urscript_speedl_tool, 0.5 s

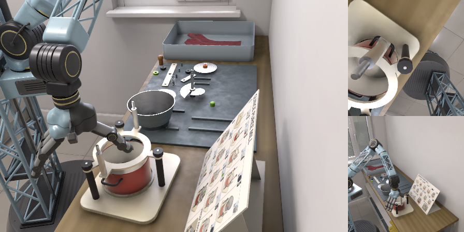R -273 547 629, 0 100 0, -97 0 -22, 152, tips 0 -116 159, 30 118 160, 0 115 163, -30 117 161. Base. Camera 711, -4 56 83, 100 7 0

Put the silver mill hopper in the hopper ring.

speedl(in_tool([-0.002, -0.002, -0.016, 0.00, 0.00, 0.00]), a=5)
rq_move(0)
set_thumb([0.000, 0.000, 0.000])
set_index([0.000, -0.002, 0.000])
set_middle([0.000, -0.002, 0.001])
set_ring([0.000, -0.004, 0.002])
set_base([0.000, 0.000, 0.000])
